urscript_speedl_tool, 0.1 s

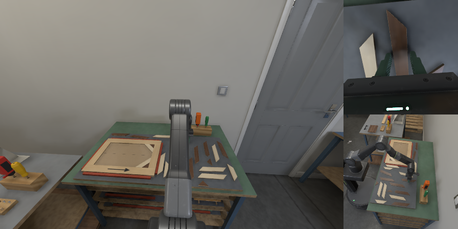R 121 680 775, 0 100 0, 100 0 -6, 39. Base. Camera 1517, 0 47 88, 100 0 0

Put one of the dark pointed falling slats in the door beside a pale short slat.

speedl(in_tool([0.000, 0.000, 0.000, 0.00, 0.00, 0.00]), a=5)
rq_move(164)
set_base([0.000, 0.000, 0.00])
